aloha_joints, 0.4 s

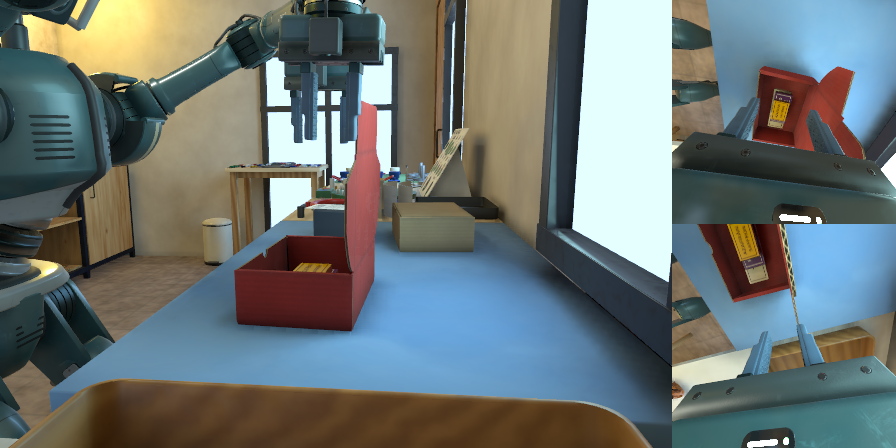R joints 117 19 -107 57 -63 99 -53, 562 -150 254, -4 1 -100, 100 -1 -4, 36. L joints 123 23 -108 80 -59 93 -39, 493 109 247, -2 1 -100, 100 -2 -2, 66. Torso joints 347. Base. Camera 681 -736 250, -19 97 -17, 98 19 -1
[2.147, 0.401, -1.891, 1.389, -1.034, 1.620, -0.677, 0.60, 2.045, 0.329, -1.868, 0.994, -1.100, 1.732, -0.927, 0.32, 0.347, 0.000, 0.000, 0.000]

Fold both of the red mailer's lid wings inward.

[2.162, 0.563, -1.927, 1.374, -1.075, 1.685, -0.843, 0.32, 2.010, 0.235, -1.867, 0.823, -1.115, 1.750, -1.000, 0.32, 0.345, 0.000, 0.000, 0.000]
